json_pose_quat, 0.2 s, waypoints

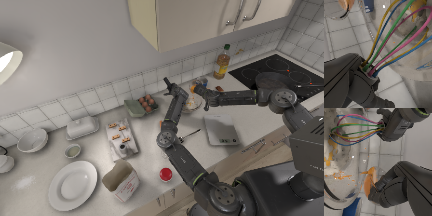R 718 27 121, 67 -42 -61, 65 73 21, 0, tips 15 31 105, 17 43 106, 4 40 103, -10 41 102, -22 46 92. L 781 223 103, 58 62 -54, -70 71 7, 9, tips 13 -2 105, 16 -25 71, 5 -23 66, -7 -20 64, -15 -29 83. Base. Camera 10 398 836, 65 -11 -75, -20 -98 -4
{"right": {"position": [0.718, 0.027, 0.121], "rotation": [0.434, 0.364, 0.822, -0.064], "gripper": 0.000, "thumb": [0.015, 0.031, 0.105], "index": [0.017, 0.043, 0.106], "middle": [0.004, 0.040, 0.103], "ring": [-0.010, 0.041, 0.102], "little": [-0.022, 0.046, 0.092]}, "left": {"position": [0.781, 0.223, 0.103], "rotation": [0.432, -0.314, 0.819, 0.211], "gripper": 0.009, "thumb": [0.013, -0.002, 0.105], "index": [0.016, -0.025, 0.071], "middle": [0.005, -0.023, 0.066], "ring": [-0.007, -0.020, 0.064], "little": [-0.015, -0.029, 0.083]}, "base": [0.000, 0.000, 0.000]}

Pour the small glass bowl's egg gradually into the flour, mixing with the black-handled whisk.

{"right": {"position": [0.718, 0.027, 0.122], "rotation": [0.427, 0.367, 0.824, -0.058], "thumb": [0.016, 0.055, 0.095], "index": [0.016, 0.028, 0.100], "middle": [0.003, 0.038, 0.102], "ring": [-0.010, 0.040, 0.101], "little": [-0.024, 0.044, 0.091]}, "left": {"position": [0.781, 0.222, 0.103], "rotation": [0.434, -0.314, 0.818, 0.210], "thumb": [0.012, -0.003, 0.105], "index": [0.016, -0.025, 0.069], "middle": [0.006, -0.024, 0.064], "ring": [-0.007, -0.019, 0.062], "little": [-0.014, -0.029, 0.083]}}
